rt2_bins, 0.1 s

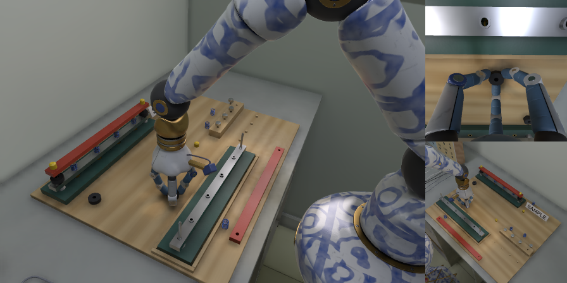R 518 68 28, 0 0 -100, 48 88 0, 22, tips 0 -19 146, 17 9 146, -16 9 146. Base. Camera 246 485 564, 32 -73 -61, -89 -44 6

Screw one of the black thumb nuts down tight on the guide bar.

0 126 130 139 128 128 128 242 128 128 128 128 128 128 128 128 128 128 128 128
